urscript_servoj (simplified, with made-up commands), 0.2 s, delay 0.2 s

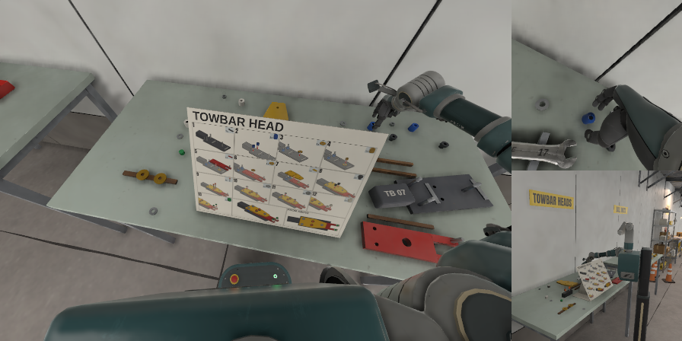R joints 78 70 -89 80 -122 53 -128, 599 -487 45, -1 -1 -100, 87 -49 -1, 49, tips 15 15 124, 24 78 125, 6 79 125, -10 40 66, -22 40 59. Torso joints 686. Base. Head -3 59. Camera 120 -10 541, 51 -3 -86, -6 -100 0
servoj([1.3549, 1.2295, -1.5589, 1.4045, -2.1232, 0.9221, -2.2410])
rq_move(126)
set_thumb([0.015, 0.015, 0.124])
set_index([0.024, 0.078, 0.125])
set_middle([0.006, 0.079, 0.125])
set_ring([-0.010, 0.040, 0.066])
set_little([-0.022, 0.040, 0.059])
set_torso([0.686])
set_base([0.000, 0.000, 0.0000])
set_head([-0.0604, 1.0362])

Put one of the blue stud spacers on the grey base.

servoj([1.3202, 1.2092, -1.5676, 1.3765, -2.1410, 0.8811, -2.2201])
rq_move(125)
set_index([0.024, 0.079, 0.125])
set_ring([-0.010, 0.040, 0.067])
set_base([0.000, 0.000, 0.0001])
